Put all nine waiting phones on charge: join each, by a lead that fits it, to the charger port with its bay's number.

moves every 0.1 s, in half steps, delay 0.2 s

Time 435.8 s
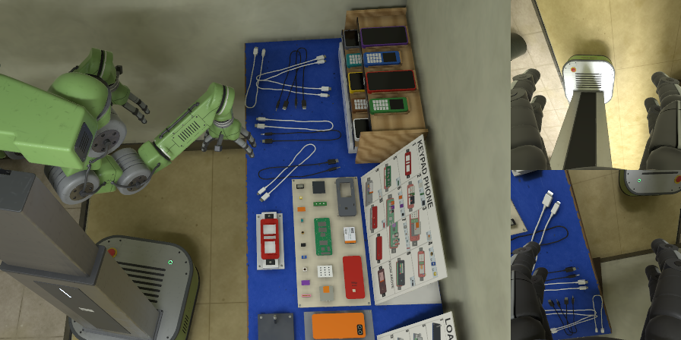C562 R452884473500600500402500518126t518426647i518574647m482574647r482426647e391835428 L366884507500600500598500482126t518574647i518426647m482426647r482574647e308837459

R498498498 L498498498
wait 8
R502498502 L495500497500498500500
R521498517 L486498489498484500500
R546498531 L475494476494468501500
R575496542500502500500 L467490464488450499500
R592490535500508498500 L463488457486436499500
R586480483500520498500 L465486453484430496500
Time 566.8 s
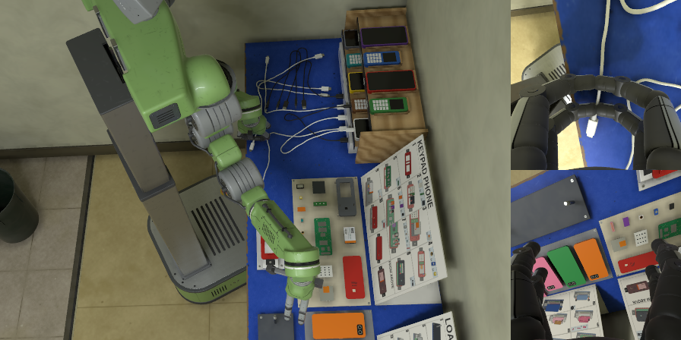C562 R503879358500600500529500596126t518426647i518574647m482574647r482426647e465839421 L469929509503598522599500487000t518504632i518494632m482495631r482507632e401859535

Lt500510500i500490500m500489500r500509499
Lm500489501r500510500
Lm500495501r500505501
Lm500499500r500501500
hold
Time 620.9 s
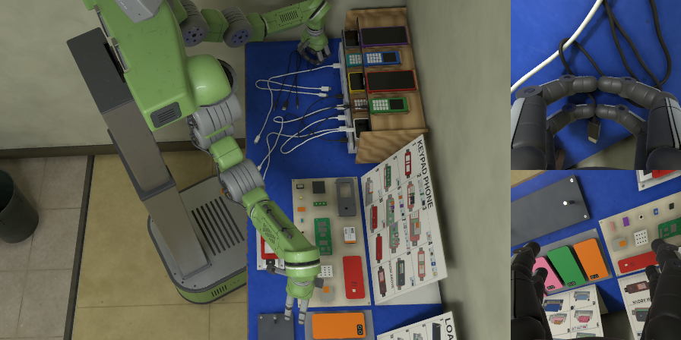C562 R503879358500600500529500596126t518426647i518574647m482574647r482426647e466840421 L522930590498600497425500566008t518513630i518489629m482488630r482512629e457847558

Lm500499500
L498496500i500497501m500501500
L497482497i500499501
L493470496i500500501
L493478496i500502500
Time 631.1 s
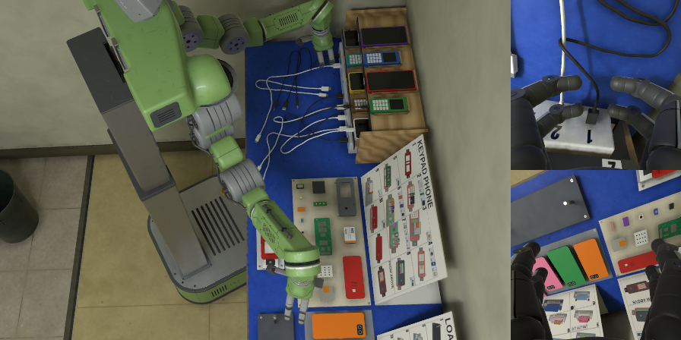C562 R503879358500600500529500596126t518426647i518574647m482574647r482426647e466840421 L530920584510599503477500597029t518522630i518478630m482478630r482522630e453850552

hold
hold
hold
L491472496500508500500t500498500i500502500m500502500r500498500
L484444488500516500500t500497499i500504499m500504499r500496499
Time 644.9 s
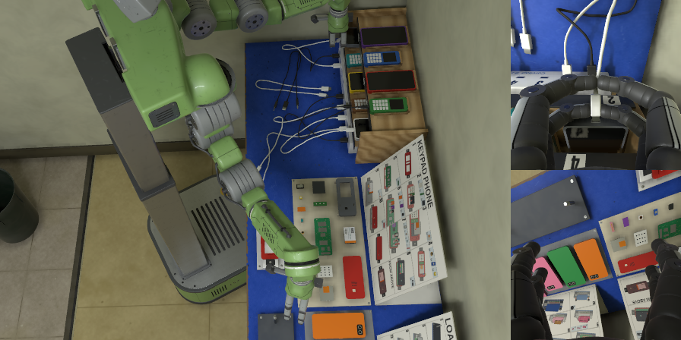C562 R503879358500600500529500596126t518426647i518574647m482574647r482426647e466840421 L542904587502600500500500600000t518508631i518495631m482489629r482511629e470831559

L496496501
L496498501
L494498501
hold
L492498500
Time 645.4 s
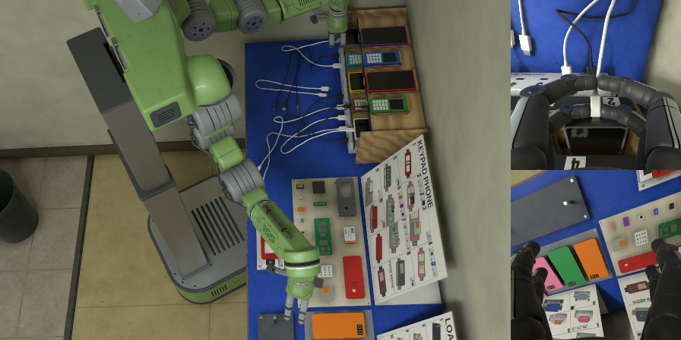C562 R503879358500600500529500596126t518426647i518574647m482574647r482426647e466840421 L541905588502600500500500600000t518508631i518495631m482489629r482511629e469833558

L492498500i500518488
L491498502
L491498502
L490502500
L485500501
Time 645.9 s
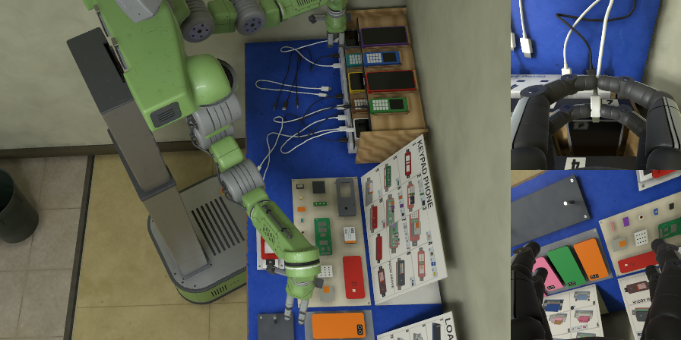C562 R503879358500600500529500596126t518426647i518574647m482574647r482426647e466840421 L540905588502600500500500600000t518508631i518495631m482489629r482511629e468834558

L482498500
L479498501
L479498501
L485498501
hold
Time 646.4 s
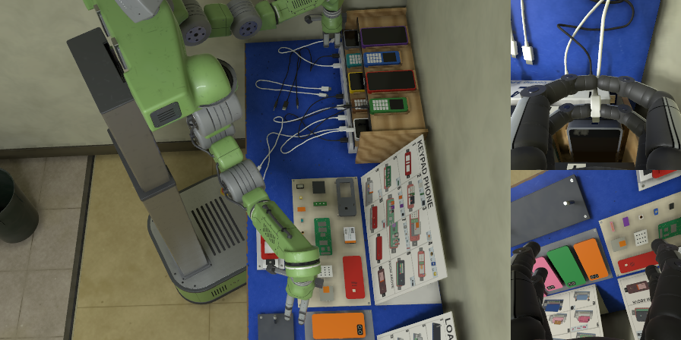C562 R503879358500600500529500596126t518426647i518574647m482574647r482426647e466840421 L536905588502600500500500600000t518508631i518495631m482489629r482511629e464838557

hold
hold
L469496499
L439492498
L415484495
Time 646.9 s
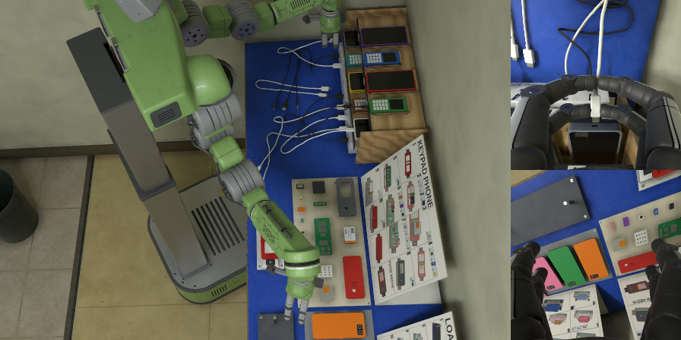C562 R503879358500600500529500596126t518426647i518574647m482574647r482426647e466840421 L533904588502600500500500600000t518508631i518495631m482489629r482511629e461840557

L402476488500506500500
L401470476500516502500
L406466462500528502500
L417476448500540502500m500516491
L426492438499550504500
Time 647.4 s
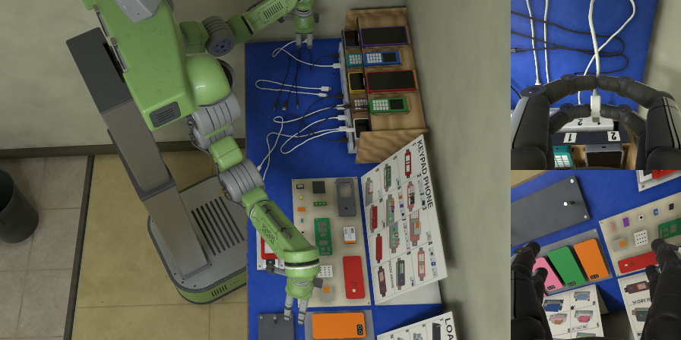C562 R503879358500600500529500596126t518426647i518574647m482574647r482426647e466840421 L509898582503600501512499599000t518508631i518495631m482489629r482511629e439849549

L432504429499556504500
L437512424498562502500
L442518421498566502500
L446526420500568502500
L452534423500568502500
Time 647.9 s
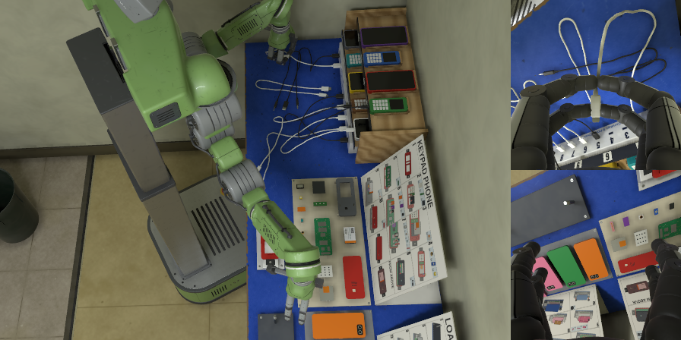C562 R503879358500600500529500596126t518426647i518574647m482574647r482426647e466840421 L492899563502600499561499580000t518508631i518495632m482489630r482511629e420852537

L458538425498570502500i500518487
L463540426498570502500
L465542427498568500500
L466548425500564500500
L464556424500560500500
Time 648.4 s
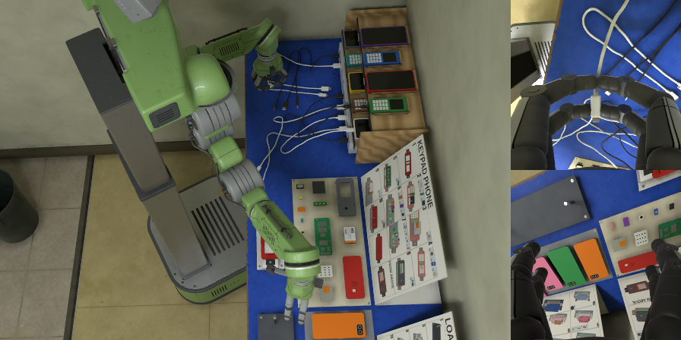C562 R503879358500600500529500596126t518426647i518574647m482574647r482426647e466840421 L481909542501600499597500526000t518508631i518495632m482489630r482511629e405855532

L467560429500550500500
L471562436500540500500
L480552452500524498500
L486540472498510498500
L490534481498504500500
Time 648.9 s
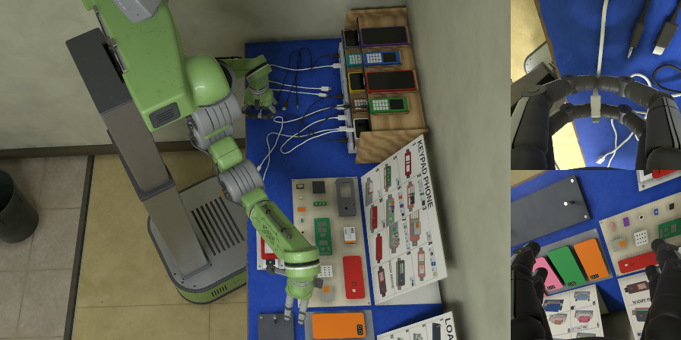C562 R503879358500600500529500596126t518426647i518574647m482574647r482426647e466840421 L473925524500600501599500484000t518508631i518495632m482489630r482511629e397858533

L491530486i500517487
L494518492t500493494i500511491m500511494r500489494
Lt500503498i500498497m500501499r500499499
Lt500509500i500489499m500494501r500506501
Lt500510501i500487500m500493501r500506501
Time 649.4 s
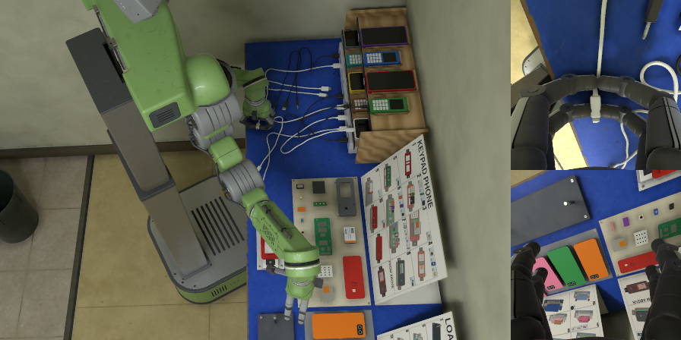C562 R503879358500600500529500596126t518426647i518574647m482574647r482426647e466840421 L472930521500600501598500482000t518509630i518494630m482489630r482512630e396859534

Lt500508501i500489501m500493501r500506501
Lt500503500m500497500r500503500
Li500499500r500501500
Lt500499500
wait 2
L500498508500502500500
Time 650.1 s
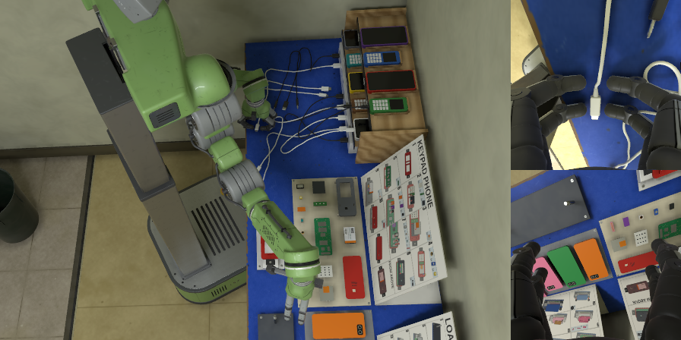C562 R503879358500600500529500596126t518426647i518574647m482574647r482426647e466840421 L472931521500600500598500482020t518518630i518482630m482482630r482518630e396859534

L501500515500504500500
L501504513500504500500
L501508506
hold
hold
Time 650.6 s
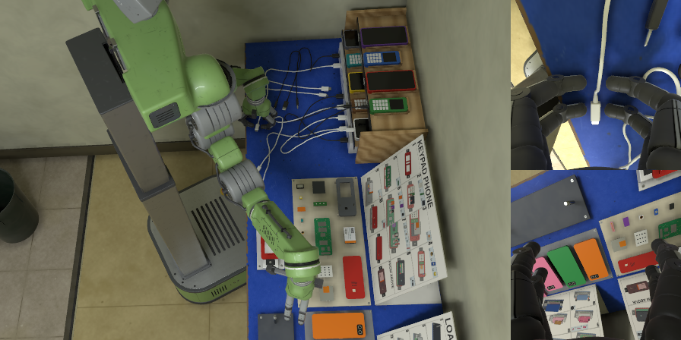C562 R503879358500600500529500596126t518426647i518574647m482574647r482426647e466840421 L472931523500600500598500480019t518517630i518482630m482482630r482518630e396859533

Lt500498501i500502501m500502501r500498501
L497504503t500496501i500504501m500504501r500496501
Li500505500m500505500r500495500
Lt500496500i500505500m500505500r500495500
Lt500497500i500505500m500505500r500495500
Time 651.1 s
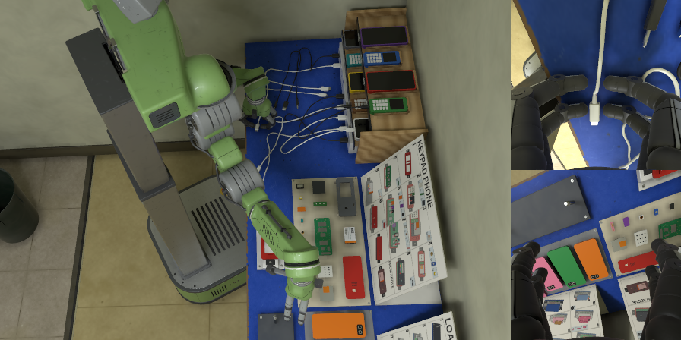C562 R503879358500600500529500596126t518426647i518574647m482574647r482426647e466840421 L472931523500600500598500480013t518514631i518485630m482485630r482515630e396859533

Lt500497500i500505500m500505500r500495500
Lt500497500i500505500m500499500r500501500
Lt500497500i500505500
Lt500496500i500505500
Li500505500
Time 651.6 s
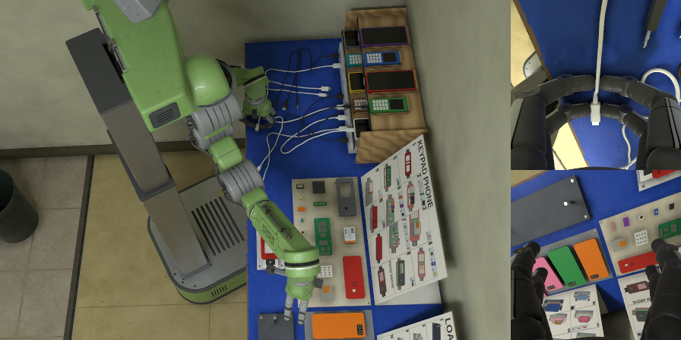C562 R503879358500600500529500596126t518426647i518574647m482574647r482426647e466840421 L472931523500600500598500480001t518509630i518493630m482487630r482513630e396859533

Lt500499500
Lt500499499i500504498m500504499r500496499
Lt500496497i500508496m500508497r500492497
Lt500493496i500511494m500510495r500489495
Li500510494
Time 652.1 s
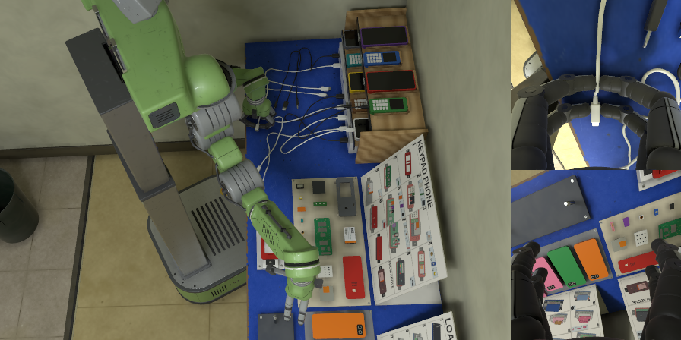C562 R503879358500600500529500596126t518426647i518574647m482574647r482426647e466840421 L472931523500600501598500480000t518509630i518494630m482488630r482512630e396859533

Lm500509495r500491495
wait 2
L498484502t500491494i500514491m500513492r500487492
L499464504t500490494i500515490m500515492r500486492
L507450514498492500500i500516490m500515491r500486491
L512444529500480500500
L522432548500468500500t500490494r500485491
